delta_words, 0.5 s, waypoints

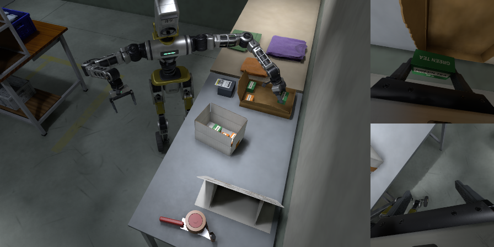R -401 1104 1040, 17 94 -29, -86 0 -51, 110. L 609 1253 1230, 47 85 -25, 47 0 89, 87. Base. Camera 1411, -3 77 63, 100 4 0

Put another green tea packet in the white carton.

R right 0 tipaway 0 L left 111 up 83 near 64 ccw 1 close 9 B500500500
